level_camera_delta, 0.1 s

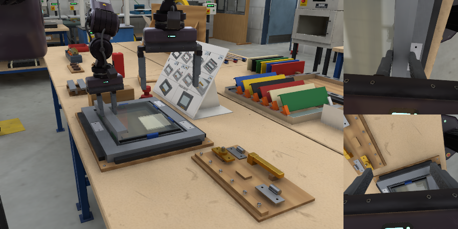R -5 185 657, 0 100 0, -98 0 -18, 110. L -212 357 913, 4 100 -2, -90 2 -43, 30. Base. Camera 452, 0 37 93, 100 0 0

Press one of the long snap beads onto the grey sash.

R500500500 L495506512499499500488 B500500500
